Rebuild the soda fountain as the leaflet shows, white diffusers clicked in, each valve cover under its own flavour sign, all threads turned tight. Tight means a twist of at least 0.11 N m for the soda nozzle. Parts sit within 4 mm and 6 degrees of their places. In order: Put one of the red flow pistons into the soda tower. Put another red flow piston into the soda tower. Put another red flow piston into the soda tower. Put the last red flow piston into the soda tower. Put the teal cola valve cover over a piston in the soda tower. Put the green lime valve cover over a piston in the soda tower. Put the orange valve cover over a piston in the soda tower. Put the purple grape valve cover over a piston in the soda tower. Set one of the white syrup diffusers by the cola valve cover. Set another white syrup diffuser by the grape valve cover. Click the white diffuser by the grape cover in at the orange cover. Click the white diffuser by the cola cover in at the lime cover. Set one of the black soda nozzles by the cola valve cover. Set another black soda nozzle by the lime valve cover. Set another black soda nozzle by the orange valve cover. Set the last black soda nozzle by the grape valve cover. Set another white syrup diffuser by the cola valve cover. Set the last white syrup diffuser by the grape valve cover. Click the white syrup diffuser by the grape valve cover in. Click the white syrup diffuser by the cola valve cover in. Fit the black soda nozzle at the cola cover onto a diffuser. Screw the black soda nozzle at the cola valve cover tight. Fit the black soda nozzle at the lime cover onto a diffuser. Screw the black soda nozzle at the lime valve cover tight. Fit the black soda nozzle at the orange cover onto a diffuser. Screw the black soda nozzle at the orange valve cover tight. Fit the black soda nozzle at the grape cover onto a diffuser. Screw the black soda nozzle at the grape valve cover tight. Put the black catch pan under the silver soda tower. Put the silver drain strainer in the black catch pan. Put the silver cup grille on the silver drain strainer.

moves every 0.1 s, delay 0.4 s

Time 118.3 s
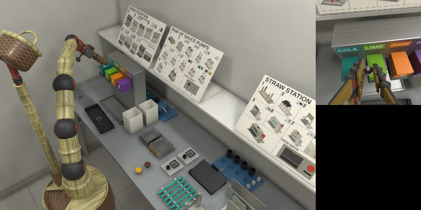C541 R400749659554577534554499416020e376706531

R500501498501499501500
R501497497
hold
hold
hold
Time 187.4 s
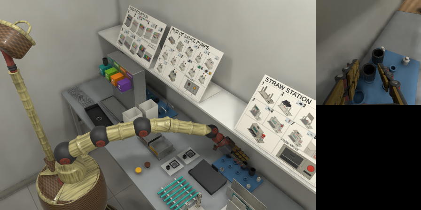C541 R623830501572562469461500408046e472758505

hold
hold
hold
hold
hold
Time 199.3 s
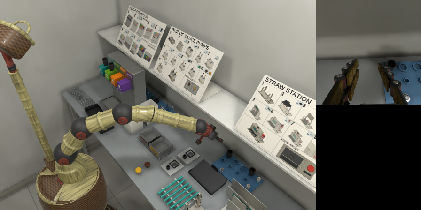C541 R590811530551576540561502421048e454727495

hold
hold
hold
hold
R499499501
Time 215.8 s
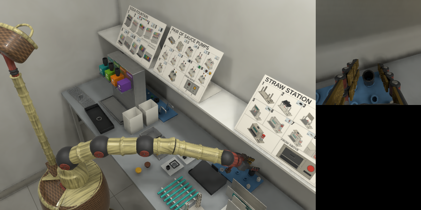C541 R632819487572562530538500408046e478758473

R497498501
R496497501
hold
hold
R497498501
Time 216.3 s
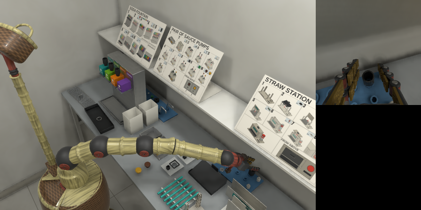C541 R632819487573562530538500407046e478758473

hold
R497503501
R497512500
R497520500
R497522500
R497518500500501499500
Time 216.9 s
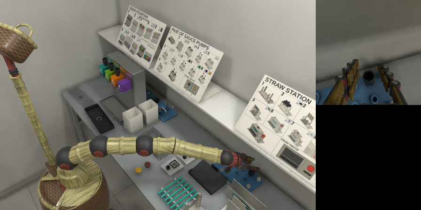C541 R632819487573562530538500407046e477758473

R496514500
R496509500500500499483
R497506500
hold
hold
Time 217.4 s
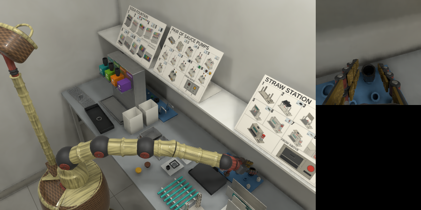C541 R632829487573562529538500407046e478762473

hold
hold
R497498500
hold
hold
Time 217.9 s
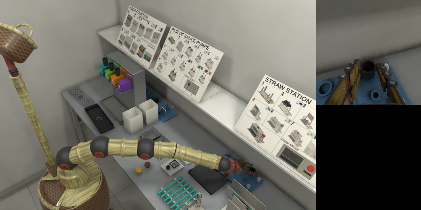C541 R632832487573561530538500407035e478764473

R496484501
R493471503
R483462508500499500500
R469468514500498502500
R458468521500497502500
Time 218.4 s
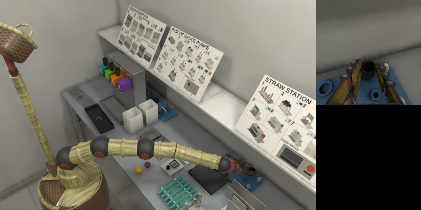C541 R631832487573561530537500407033e478764473

R451467526500497502500
R447466528500497502500
R444467530500497503500
R443468531500496503500
R443469531500496503500
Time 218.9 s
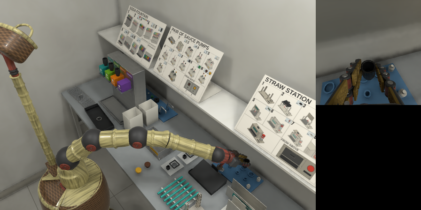C541 R619816494572562531540500408033e470745475

R443469531499496503500
R443469532499497503500
R442470533500497503500
R443471533500496503500
R443471533500496503500
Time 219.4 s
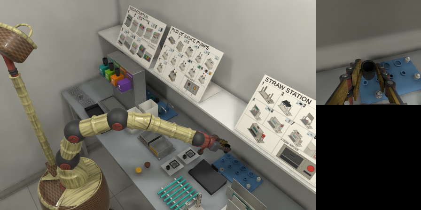C541 R591801509569564535544501410033e448720481

R444472534500496503500
R443472534500497503500
R443472535500497502500
R444472536500497502500
R444474537499497502500
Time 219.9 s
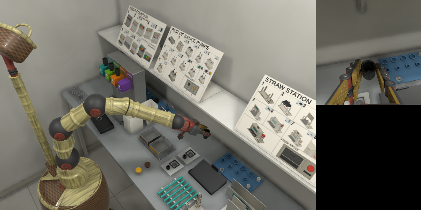C541 R562786525565566538549502413033e424702486

R445475538499497502500
R445475538500497502500
R445476538500497502500
R445477538500497501500
R445478539
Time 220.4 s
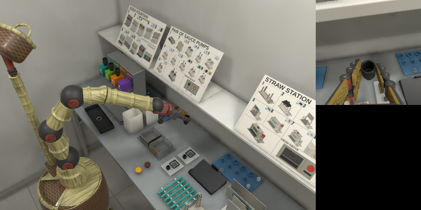C541 R534774544561568540552503415033e400690488

R445478540501498499500
R445479541501498499500
R445480542501498499500
R446481542501498499500
R446482543501498499500
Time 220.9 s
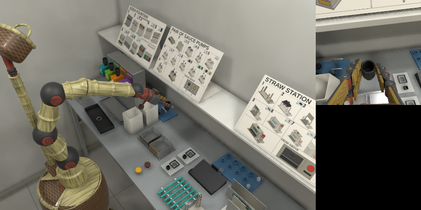C541 R506763563559569541555503416033e381684484

R446482543501498498500
R446482543501498498500
R446484543501498498500
R447484544
R448486544501498499500
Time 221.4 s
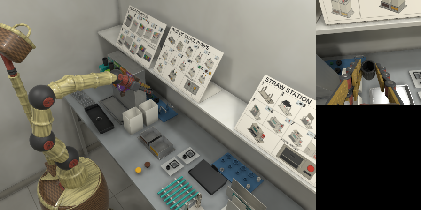C541 R479754584561567543557502418033e371683478

R450488544502498498500
R454492542502498498500
R460496539502498498500
R473504527501498499500
R486511515501498499500
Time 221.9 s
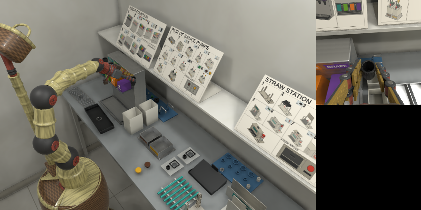C541 R452747607562564545558500419033e372684479

R495509504
hold
hold
hold
hold
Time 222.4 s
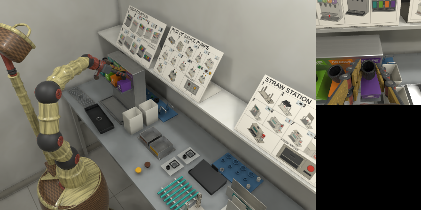C541 R437749622563561547560500420033e374685488

hold
R501498498
R502498497
R502499497
hold
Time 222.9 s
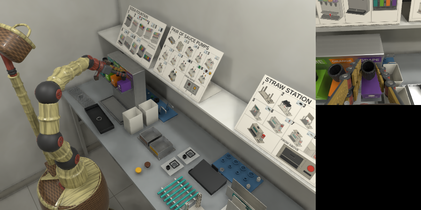C541 R437749622563561548560500420033e374686488

hold
hold
R500501496500500501500
R501504495500500502500
R501505496
R500503498
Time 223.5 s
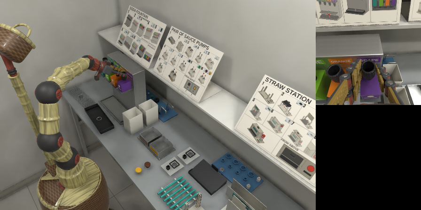C541 R438750621563561548560500420033e374686488

hold
hold
hold
hold
R500499498501500500512
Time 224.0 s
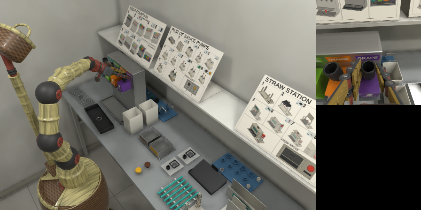C541 R438752621562562548560501420033e374686488

hold
hold
hold
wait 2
R500490498
R500476498
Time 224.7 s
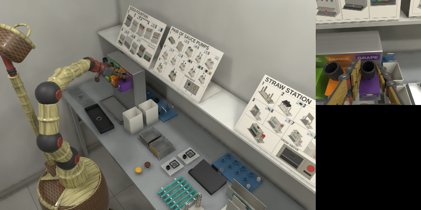C541 R438752621562562548560501420039e374686488

R500463499500500500493
R499457498
R499459499500500500489
R500463499
R501474499
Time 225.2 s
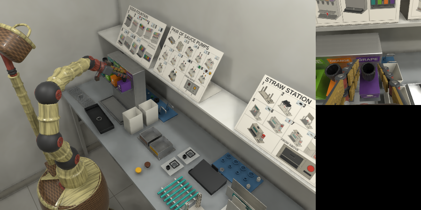C541 R438748621562562548560501420045e374685487

R500487498
R500496498500500500500
hold
hold
hold
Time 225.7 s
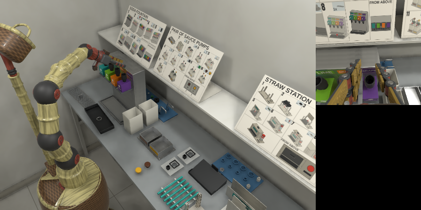C541 R438730621562562548560501420034e374683485

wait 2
B500499500
B500491500
B500477500
B500460500
B500449500
B500443499
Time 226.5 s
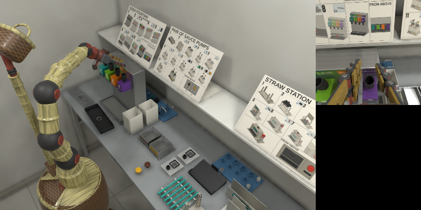C541 R438730621562562548560501420034e374683485

B500445499
B500453500
B500467500
B500484500
hold
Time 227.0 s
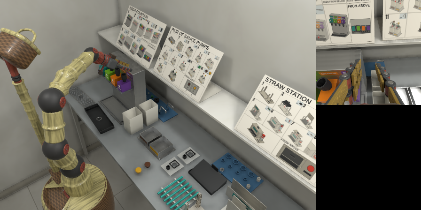C541 R451729604562562548560502420034e386683469

hold
hold
hold
hold
hold
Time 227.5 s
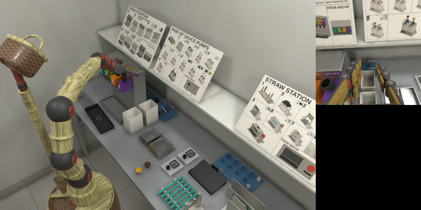C541 R460730593562562548561502420034e395683459

hold
hold
R516507488500503500500
R533515477500505500500
R548523468500507500500
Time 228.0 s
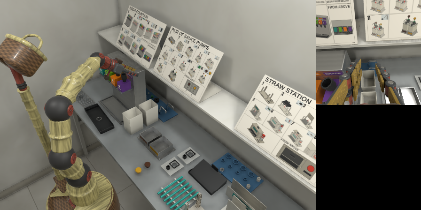C541 R460730593562562548560501420034e395683458

R553525464500509500500
R555528463500510500500
R555528463500510499500
R556528463500510499500
R556527462500510499500
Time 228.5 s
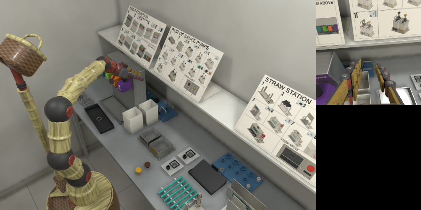C541 R471735587564562544556501417034e395684457

R556527462500510500500
R555527462499510500500
R555528463499510499500
R556528464500510499500
R556528463500510499500
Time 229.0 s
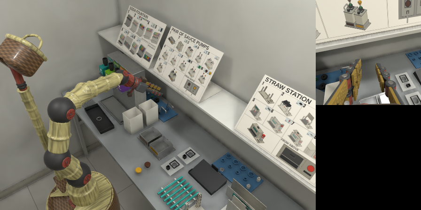C541 R499751569571562533541501409034e397685459

R556528462500510499500
R555528463500509499500
R555528463500509499500
R556527463499510499500
R556528463499510499500
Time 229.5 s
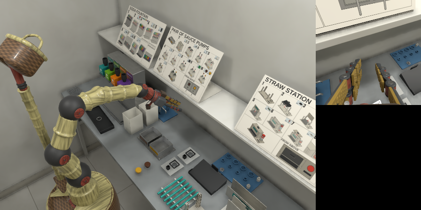C541 R528766551575563520525501403034e407689466

R556528464500510499500
R555528463500510499500
R555527463500510499500
R555528463500509499500
R555528464499509499500
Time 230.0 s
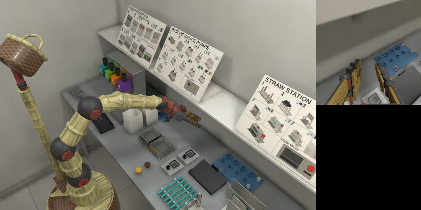C541 R557781533577563507509500400034e423696473

R555528464499509498500
R555527465500510498500
R555528464500510499500
R555527465500509499500
R555528465500509499500
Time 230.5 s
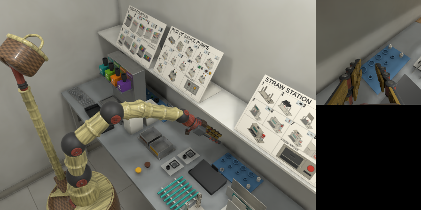C541 R585796515577563495493500400034e445708478

R553526466499509498500
R551525467499509498500
R547523470500508498500
R542521473500507498500
R533516479499505499500
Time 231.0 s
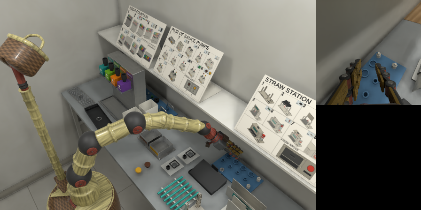C541 R614811497575563482476500403034e470726478

R523511485499504499500
R511503493
R502499498
hold
hold
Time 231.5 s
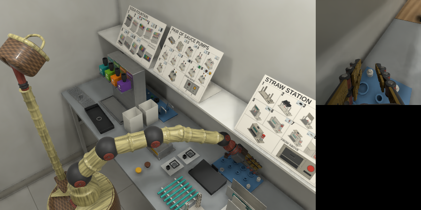C541 R637824481572563471463500407034e489749477

hold
hold
R498498501
R498497502
Re504503502
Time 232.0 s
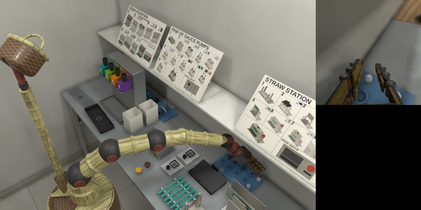C541 R640825479573562470462500408034e491753477

hold
hold
hold
R497506499
R496515499
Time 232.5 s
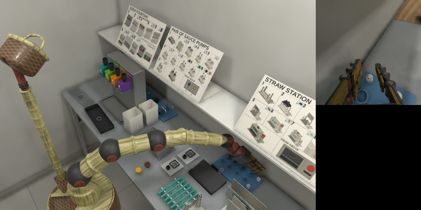C541 R641825480573562470462500408034e492753477

R496521499
R497519500500500499500
R497514500
R496511500501501499482
R497505500
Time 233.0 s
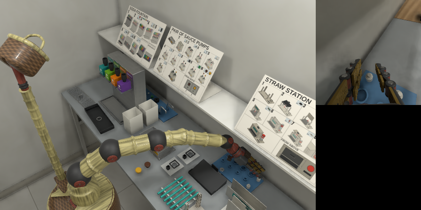C541 R640829480573562470462500408034e492754477

R497503500500500500500
hold
hold
hold
hold
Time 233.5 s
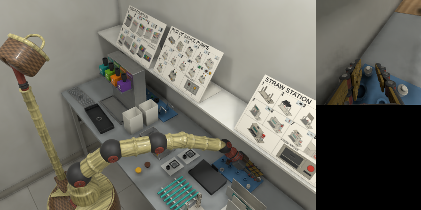C541 R640837480573561469461501408034e492759477

hold
hold
hold
hold
R497497499
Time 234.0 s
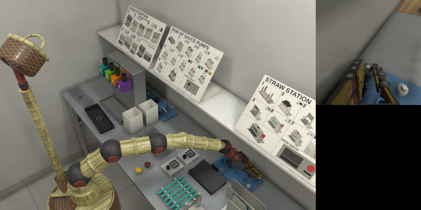C541 R640837480573561470461500408019e493759477

hold
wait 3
R493484503
R486471507500498500500
R472462516500496499500
R457465523500495500500
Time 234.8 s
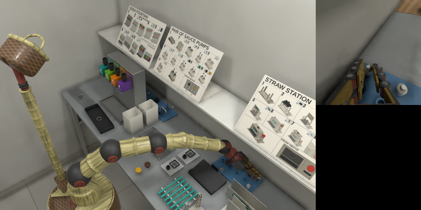C541 R639837480573561470461500408019e492759477

R448468529500494500500
R445469531500494501500
R444472532500494501500
R444473533500494501500
R443474533500494501500
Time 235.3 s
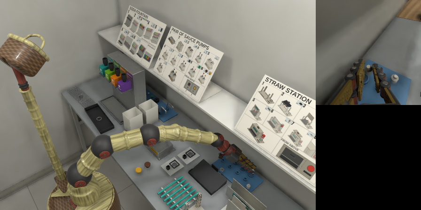C541 R627824487575560474467501406019e483744478

R443473533500494501500
R442473533500494501500
R443474533500494501500
R443475533500494501500
R443475534500495501500
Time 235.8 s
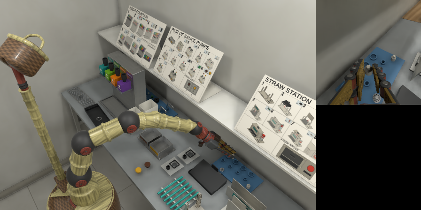C541 R599810503578560483478501403019e460723479

R443475534500495501500
R443475534500494501500
R443475533500494501500
R443475533500494501500
R444475534500494501500
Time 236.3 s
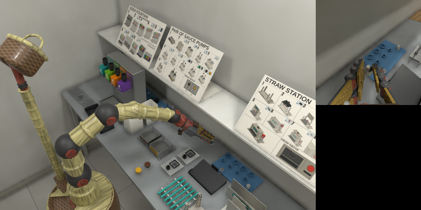C541 R570798520579560491488501401019e437710478

R444475534500494501500
R444476534500494501500
R444476534500494501500
R444476534500494501500
R444475534500494501500
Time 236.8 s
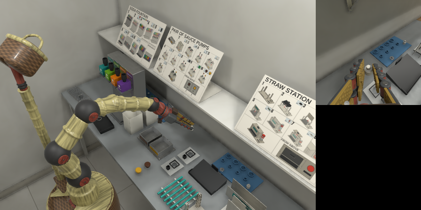C541 R541786538580560499499501400019e417701474

R444476534501494501500
R443476535501494501500
R443477535500493500500
R444476535500493500500
R444476535500494501500
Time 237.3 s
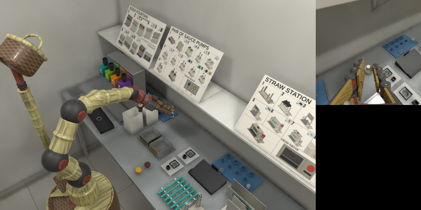C541 R512774555579561507509500400019e404696468

R444477535501494501500
R443478536501494500500
R443478536500493500500
R443478537500493500500
R444478537501494501500
